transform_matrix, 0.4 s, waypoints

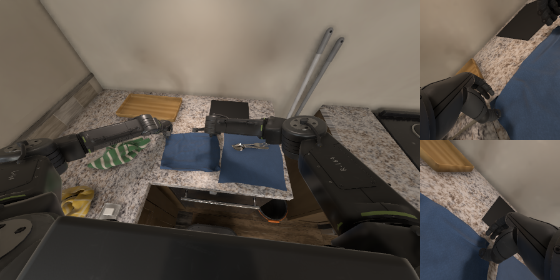R 590 48 957, 2 0 -100, 100 3 2, 28, tips 13 19 104, 18 60 105, 3 60 105, -10 60 102, -23 62 92. L 563 271 954, 2 0 -100, -100 8 -2, 29, tips 12 -18 105, 18 -60 105, 4 -60 105, -11 -61 103, -23 -62 92. Base. Head 6 54. Camera 127 9 1541, 58 6 -81, 10 -100 0
right matrix: -0.029 0.999 0.020 0.590 1.000 0.029 0.004 0.048 0.004 0.021 -1.000 0.957; gripper: 0.028; thumb: 0.013 0.019 0.104; index: 0.018 0.060 0.105; middle: 0.003 0.060 0.105; ring: -0.010 0.060 0.102; little: -0.023 0.062 0.092
left matrix: -0.075 -0.997 0.015 0.563 -0.997 0.075 -0.003 0.271 0.002 -0.015 -1.000 0.954; gripper: 0.029; thumb: 0.012 -0.018 0.105; index: 0.018 -0.060 0.105; middle: 0.004 -0.060 0.105; ring: -0.011 -0.061 0.103; little: -0.023 -0.062 0.092
base: 0.000 0.000 0.000
head: 0.100 0.948

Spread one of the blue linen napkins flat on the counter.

right matrix: -0.029 0.999 0.020 0.590 1.000 0.029 0.004 0.047 0.004 0.020 -1.000 0.947; gripper: 0.029; index: 0.018 0.060 0.106
left matrix: -0.076 -0.997 0.015 0.564 -0.997 0.076 -0.004 0.271 0.002 -0.015 -1.000 0.946
